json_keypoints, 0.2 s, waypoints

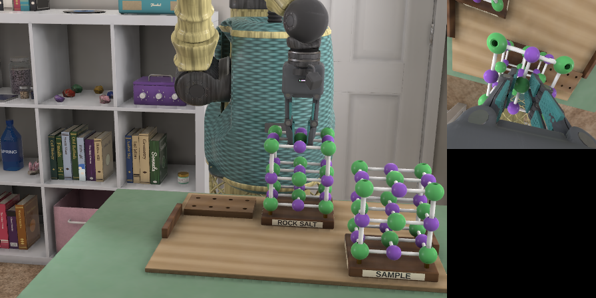R 648 19 180, -1 0 -100, -12 -99 0, 25. Camera 1872 -120 490, -96 -1 -27, -2 100 1
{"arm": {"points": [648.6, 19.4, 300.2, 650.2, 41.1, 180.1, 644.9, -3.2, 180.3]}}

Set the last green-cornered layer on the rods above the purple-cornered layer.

{"arm": {"points": [648.7, 19.2, 290.9, 648.9, 29.4, 170.8, 646.4, 8.2, 170.9]}}
